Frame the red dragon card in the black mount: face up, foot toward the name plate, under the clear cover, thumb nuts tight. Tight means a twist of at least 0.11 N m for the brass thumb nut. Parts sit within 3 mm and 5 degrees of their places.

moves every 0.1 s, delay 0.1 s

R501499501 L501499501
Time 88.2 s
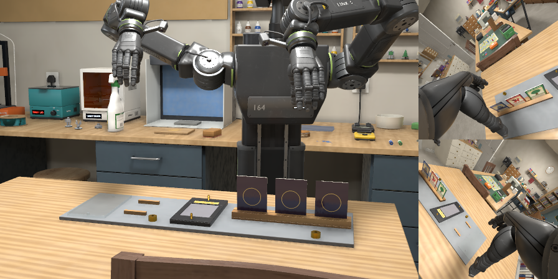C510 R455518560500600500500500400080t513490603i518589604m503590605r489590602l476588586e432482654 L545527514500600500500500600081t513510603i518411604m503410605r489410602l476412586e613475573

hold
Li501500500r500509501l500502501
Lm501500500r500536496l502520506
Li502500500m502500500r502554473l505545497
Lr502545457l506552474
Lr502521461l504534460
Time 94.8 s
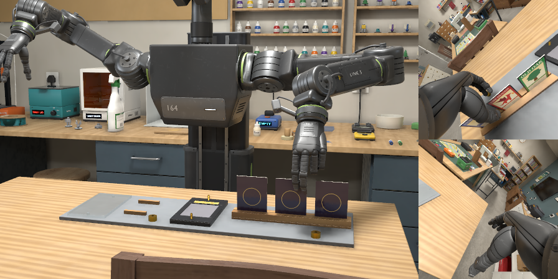C510 R374518586500600500467500406080t513490603i518589604m503590605r489590602l476588586e384482683 L546565501503599510526489596035t513485605i520438606m505436605r492466555l482467550e607509569

Lt500497500i500505500m500505500
Lt500496500i500506500
Li500506500m500505500
Lt500495500i500506500m500505500
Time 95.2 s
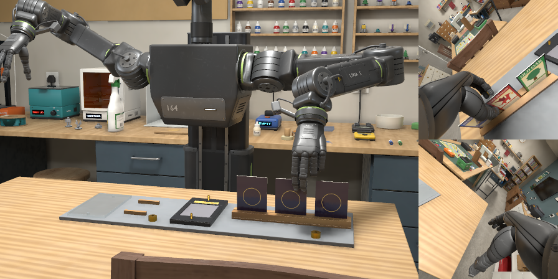C510 R374518586500600500467500406080t513490603i518589604m503590605r489590602l476588586e384482683 L546565501502599510526489596024t513480605i520443606m505443605r492466555l482467550e606509569

Lt500495500i500506500m500505500
Li500506500m500505500
Lt500495500i500506500m500505500
Lt500495500i500507500m500505500
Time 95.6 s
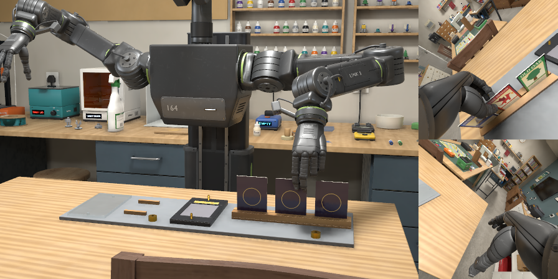C510 R374518586500600500467500406080t513490603i518589604m503590605r489590602l476588586e384482683 L546565501502599510526489596012t513474605i520451606m505448605r492466555l482467550e606509569

Lt500495500i500506500m500505500
Lt500495500m500506500
Lt500495500m500505500
Lt500498499i500503499m500501499
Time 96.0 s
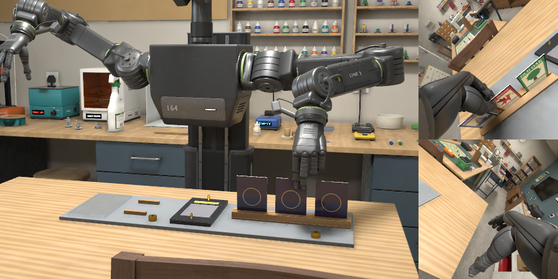C510 R374518586500600500467500406080t513490603i518589604m503590605r489590602l476588586e384482683 L546565501502599510526489596001t513469605i520457606m505454606r492466555l482467550e606509569

Lt500494497i499505498m500501498r500500499l500500499
Lt501490496i498507497m500503497r500500497l501500498
Lt501488495i497507497m500504497
L500500501500500499500m499503498l501499498
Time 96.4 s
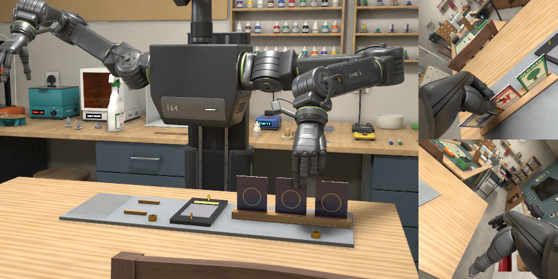C510 R374518586500600500467500406080t513490603i518589604m503590605r489590602l476588586e384482683 L546565501502599510526489596000t513468604i520458605m505457604r492466554l482467549e606509569

Lt501489496m499503499r500500498l501500498
Lr500500498
L501499501r500500498l500500498
hold
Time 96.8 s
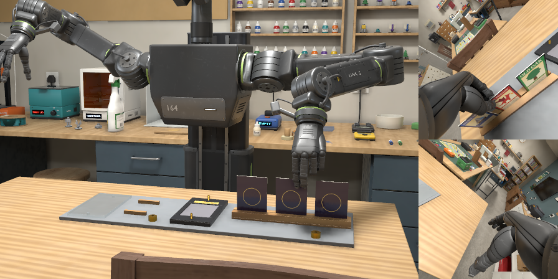C510 R374518586500600500467500406080t513490603i518589604m503590605r489590602l476588586e384482683 L546565501503599510526489596000t513467604i519458605m505457604r492467551l483467547e606509569

L501493501r500500498l500500498
L500484500
L500476506
L502474517r500499498l500499499
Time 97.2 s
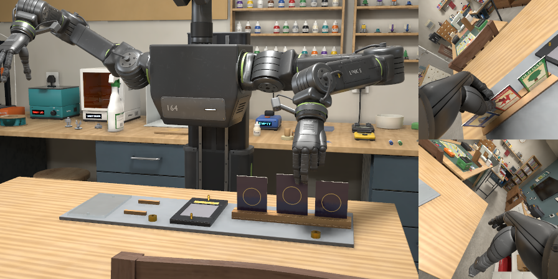C510 R374518586500600500467500406080t513490603i518589604m503590605r489590602l476588586e384482683 L546562500503599510525489596000t512467604i519458605m505457604r492467549l482467545e606509569

L494479527
L480487533
L463494531
L451499524
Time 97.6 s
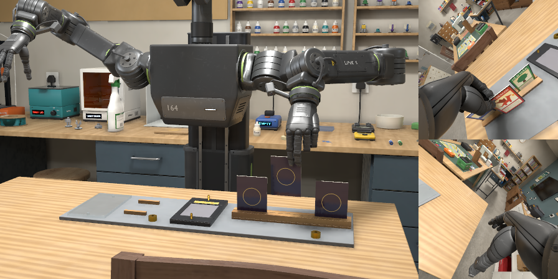C510 R374518586500600500467500406080t513490603i518589604m503590605r489590602l476588586e384482683 L542555510503599510525490596000t512467604i519458605m505457604r492466548l482466544e608510572

L444501518m500504498r499499499l500499499
L441501516
L444502513502500501500
L450505509505499500500e458478464
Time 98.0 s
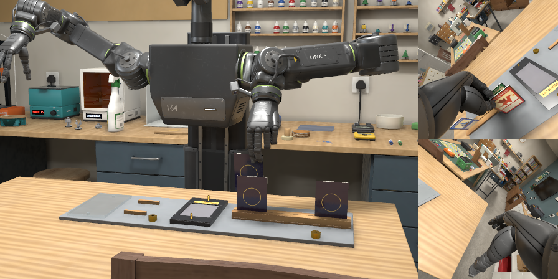C510 R374518586500600500467500406080t513490603i518589604m503590605r489590602l476588586e384482683 L522556516504599510525489596000t512467604i519458605m505457604r491465547l482465543e600503561

L460507502510498498500
L470508497514497496500
L477509494518497495500
L480510492519497495500e461493479
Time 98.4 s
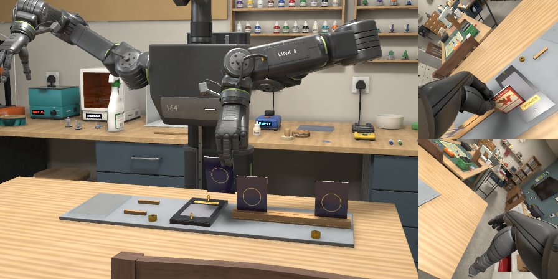C510 R374518586500600500467500406080t513490603i518589604m503590605r489590602l476588586e384482683 L508558517507597524522475594000t512467604i519458605m505457604r491465547l482465543e585496549

L481511491519497495500e459492481
L481512490519496494500e457494482
L484509492515497496500e464499485
L490505496509498498500
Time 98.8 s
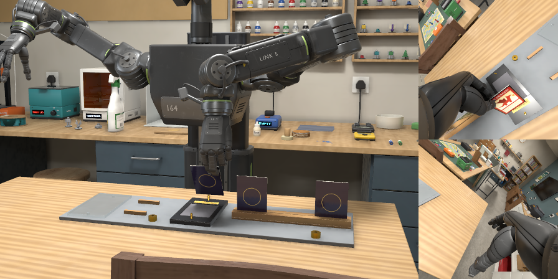C510 R374518586500600500467500406080t513490603i518589604m503590605r489590602l476588586e384482683 L501562514513587547515452586000t512467604i519458605m505457604r491465547l482465543e570494542

hold
hold
L502499501
hold
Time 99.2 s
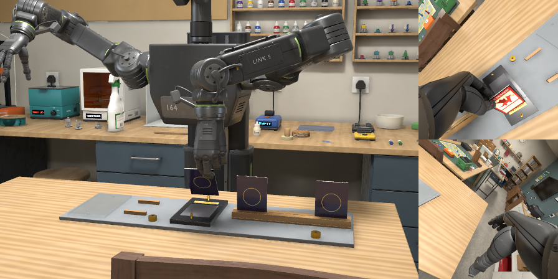C510 R374518586500600500467500406080t513490603i518589604m503590605r489590602l476588586e384482683 L499563514513585552514447584000t512467604i519458605m505457604r491465547l482465543e565494540

hold
hold
L502499501
hold
hold
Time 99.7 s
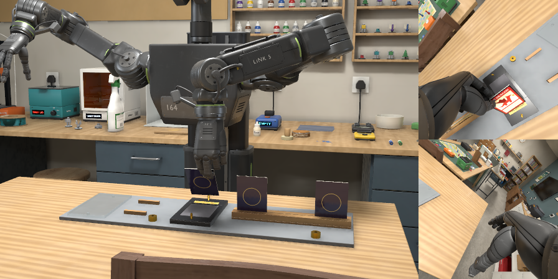C510 R374518586500600500467500406080t513490603i518589604m503590605r489590602l476588586e384482683 L499563514513585551514447584000t512467604i519458605m505457604r491465547l482465543e565494540

hold
L500504500495502501500t502490497i499506498m500505497r500499500
L500509500491503502500
L500511500492502502500
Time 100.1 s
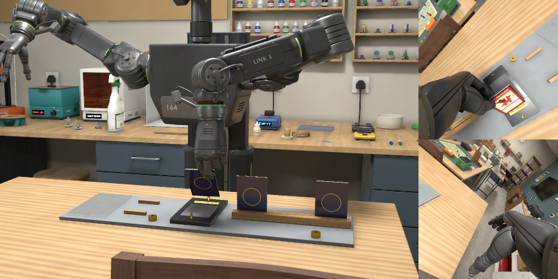C510 R374518586500600500467500406080t513490603i518589604m503590605r489590602l476588586e384482683 L499564514513586549515450585000t513467604i519458606m505457604r491465547l482465543e566494540

L500509501496501502500
L501505503499502501500
L501502504t501492497i499505498m499503498
L501501504500502500500t500497499i500502499m500501499
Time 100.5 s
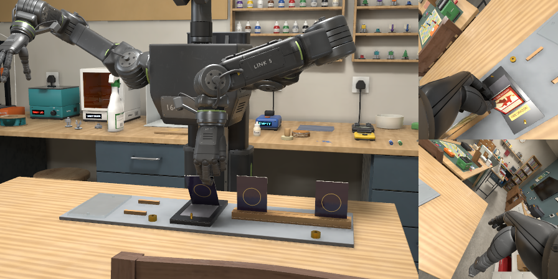C510 R374518586500600500467500406080t513490603i518589604m503590605r489590602l476588586e384482683 L499567514513589544518455587000t513467604i520458605m506457604r491464547l482465543e567495540

Lt500501500i500499500m500499500
Lt500501500i500498500
Lt500502500i499498500m500498500
Lt500502500i499497500m500497500
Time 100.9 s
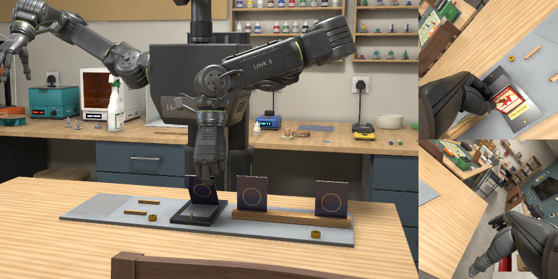C510 R374518586500600500467500406080t513490603i518589604m503590605r489590602l476588586e384482683 L499567514513589543519455587000t512469604i520457606m506456604r491464547l482465543e567495540

L501499501t500506500i499493500m500494500r500501501l500500501
Lt500506500i500490500m500492501r500502503l500501503
Lt500504500r500501505
Ll501501504
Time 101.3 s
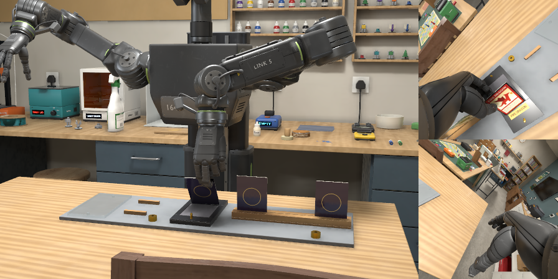C510 R374518586500600500467500406080t513490603i518589604m503590605r489590602l476588586e384482683 L499567514513589544519455587013t512474604i519449605m506449604r491466549l482466545e567495540

L501500500r500500502l500500503
L501505496501501501500m500499500r500500502
L500510492503502502500
L500513490503502502500i500501500r500500502l500500501
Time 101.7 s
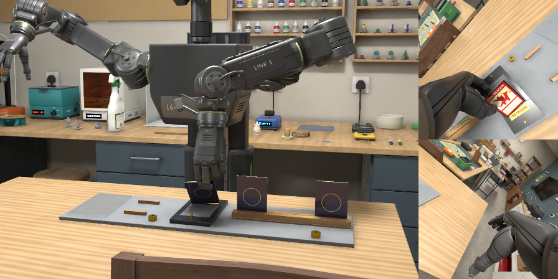C510 R374518586500600500467500406080t513490603i518589604m503590605r489590602l476588586e384482683 L499568514513589544520454586016t512475604i519446605m506447605r491466553l481466548e567496540

L499513490502502501500r500500502
L499514490
L498514491
L498514492r500500501
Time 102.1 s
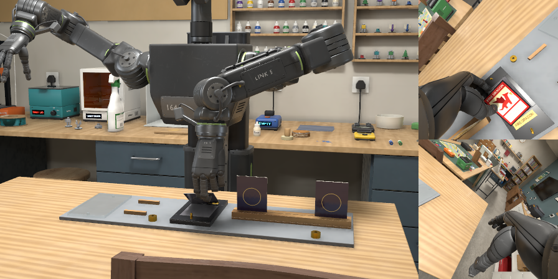C510 R374518586500600500467500406080t513490603i518589604m503590605r489590602l476588586e384482683 L499573510513588547522452585016t512475604i519447605m506446605r491466555l481466549e565499539

L499514493
L499512494
L499510494
L499506495
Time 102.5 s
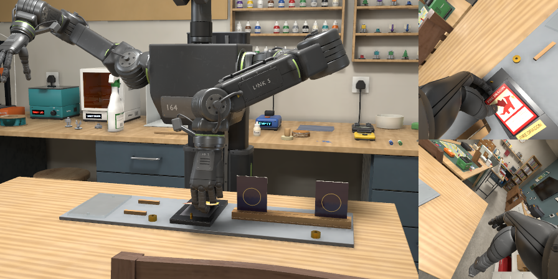C510 R374518586500600500467500406080t513490603i518589604m503590605r489590602l476588586e384482683 L498578507513588547522452585016t512475604i519447605m506446605r491466555l481466549e563502537

L499503495
L499501495
L499500495
L500500496
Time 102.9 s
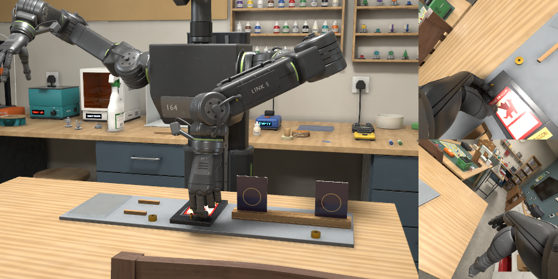C510 R374518586500600500467500406080t513490603i518589604m503590605r489590602l476588586e384482683 L497579505513588546522452585016t512475604i519447605m506446605r491466555l481466549e561504537

Le497497500
hold
L501499501
hold
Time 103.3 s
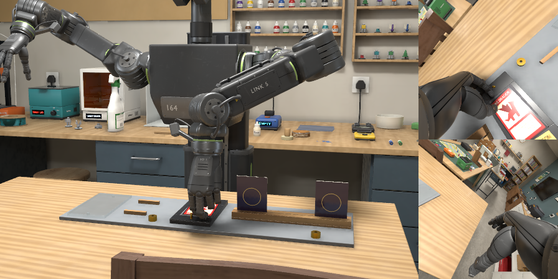C510 R374518586500600500467500406080t513490603i518589604m503590605r489590602l476588586e384482683 L497579504513588546522452585016t512475604i519447605m506446605r491466555l481466549e560503537

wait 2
L501494507
L503490514501499501500
L511491523
L520497527
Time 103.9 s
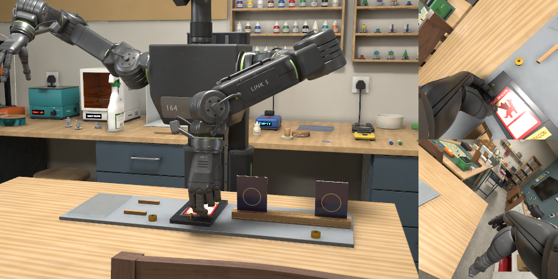C510 R374518586500600500467500406080t513490603i518589604m503590605r489590602l476588586e384482683 L497578506512588546522452585016t512475604i519447605m506446605r491466555l481466549e561502537

L527502524
L527505518
L519507510
L510507504
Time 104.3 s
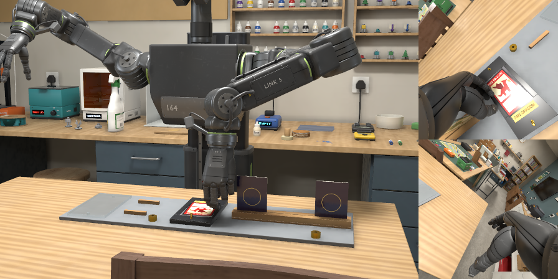C510 R374518586500600500467500406080t513490603i518589604m503590605r489590602l476588586e384482683 L505578514512588547522452585016t512475604i519447605m506446605r491466555l481466549e571501541

L502505502
L498503501
L496501502
L496500502
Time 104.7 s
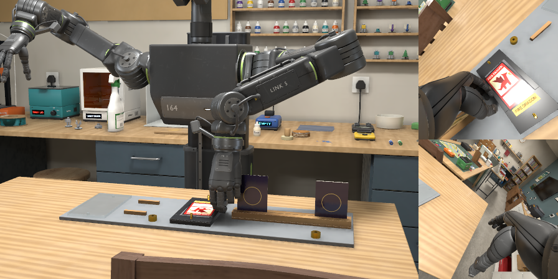C510 R374518586500600500467500406080t513490603i518589604m503590605r489590602l476588586e384482683 L507580515512587547522451585016t512475604i519447605m506446605r491466555l481466549e573502541

L496499502i501499500
L497498502
L498493501
L500488501e499492501
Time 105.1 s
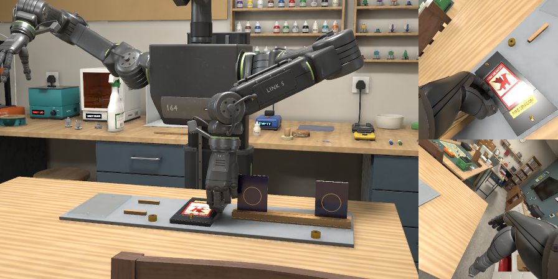C510 R374518586500600500467500406080t513490603i518589604m503590605r489590602l476588586e384482683 L505580515512587547522451585016t512475604i520447605m506446605r491466555l481466549e571502541

L501489501
L501493501
hold
hold
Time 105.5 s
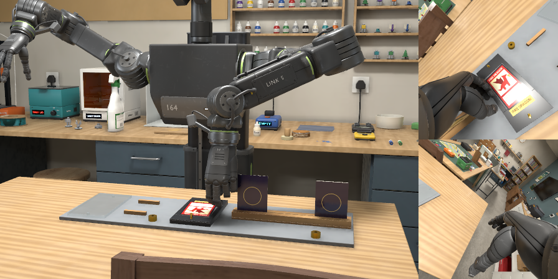C510 R374518586500600500467500406080t513490603i518589604m503590605r489590602l476588586e384482683 L505577516512587547522451585016t512475604i520446605m506446605r491466555l481466549e571500541

hold
L492498495
L482497492
L468500497
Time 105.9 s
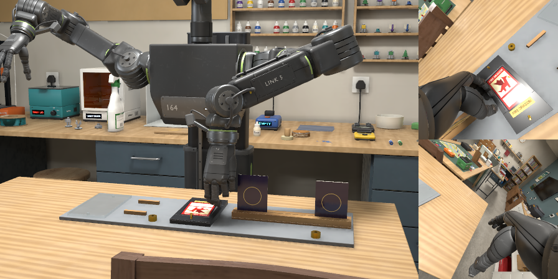C510 R374518586500600500467500406080t513490603i518589604m503590605r489590602l476588586e384482683 L503576514512587547522451585016t512475604i520446605m506446605r491466555l481466549e571500541

L459504506
L455506518e462500490
L459506524e464500492
L473506520e475501495
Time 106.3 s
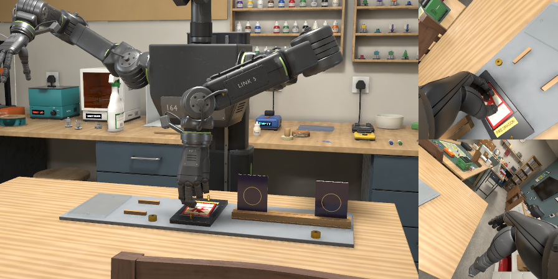C510 R374518586500600500467500406080t513490603i518589604m503590605r489590602l476588586e384482683 L489578517512587547522451584016t512475604i520446605m506446605r491466555l481466549e559501537

L488507511e487503497
L499506503
L504504500
L505501500
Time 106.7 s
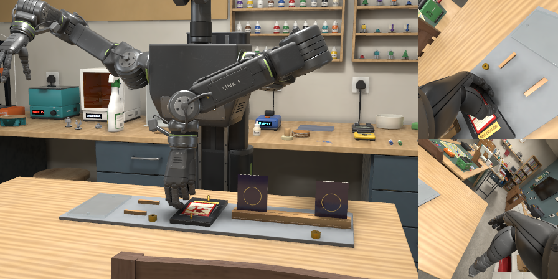C510 R374518586500600500467500406080t513490603i518589604m503590605r489590602l476588586e384482683 L484580521512587547522451585016t512475604i520446605m506446605r491466555l481466549e553501536

L505500500
L505499500
L506498499m500499501
L505493500
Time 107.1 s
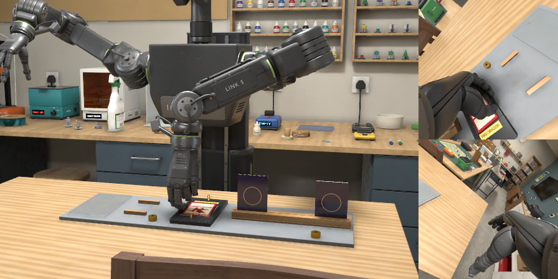C510 R374518586500600500467500406080t513490603i518589604m503590605r489590602l476588586e384482683 L485580521512587547522451585016t512475604i520446605m506447605r491466555l481466549e554501536

L503488500
L501489501
hold
hold
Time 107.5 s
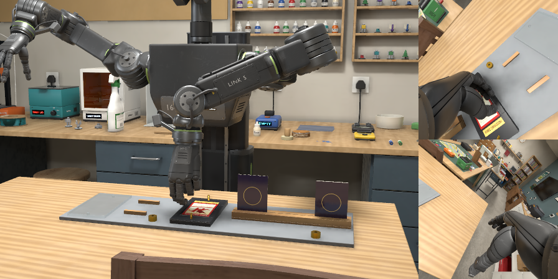C510 R374518586500600500467500406080t513490603i518589604m503590605r489590602l476588586e384482683 L486577520512587547522451585017t512475604i520446605m506446606r491466555l481466549e555500536

L501499500
hold
L504499502
L517500511500501500500
L531501520
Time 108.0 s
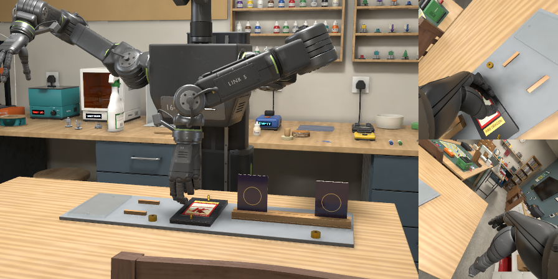C510 R374518586500600500467500406080t513490603i518589604m503590605r489590602l476588586e384482683 L487577521512587547522451585017t512475604i520446605m506446606r491466555l481466549e556500536

L541502526e538497512
L541504526e537498513
L528506519
L514508510
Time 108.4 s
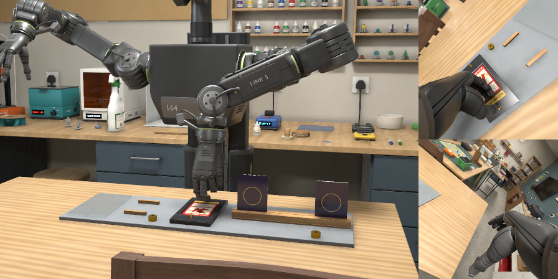C510 R374518586500600500467500406080t513490603i518589604m503590605r489590602l476588586e384482683 L500578529512588547523452585017t512475604i520446605m506446606r491466555l481466549e568499540

L504507502500500499500
L500503498
L499500497
L499500497
